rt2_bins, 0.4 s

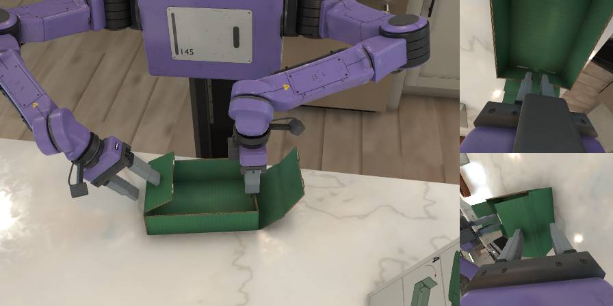R 518 -89 74, -10 66 -75, 11 -74 -67, 55. L 482 128 67, 1 0 -100, -99 -16 -1, 21. Base. Camera 1260 198 928, -70 -10 -71, -12 99 -2

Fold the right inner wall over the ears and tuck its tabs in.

0 128 132 121 72 119 130 124 128 128 128 128 128 128 195 128 128 128
